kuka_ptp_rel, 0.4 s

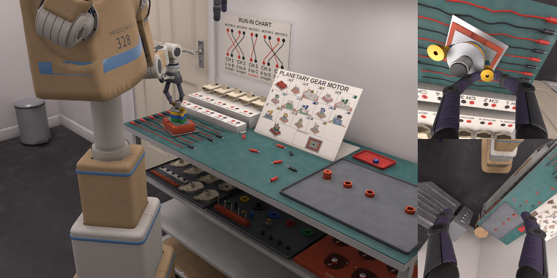R joints 154 -8 -141 68 -74 79 55, 385 -140 638, 0 0 -100, 0 100 0, 126, tips 0 -74 146, 0 74 147. L joints 4 14 91 83 -34 -97 -85, 77 641 117, 0 1 -100, -89 46 0, 20, tips 0 19 146, 0 -18 146. Torso joints 711. Base. Camera 529 -1328 809, -14 91 -40, 99 14 -1

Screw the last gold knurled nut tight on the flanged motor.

L: PTP_REL {A1 -0.14, A2 -0.12, A3 -0.63, A4 0.17, A5 2.01, A6 -0.01, A7 2.87}
L: GRIP(6.5)
L: SET_thumb({thumb_x 0.0, thumb_y 10.7, thumb_z 4.0})
L: SET_index({index_x 0.0, index_y -13.6, index_z 5.0})
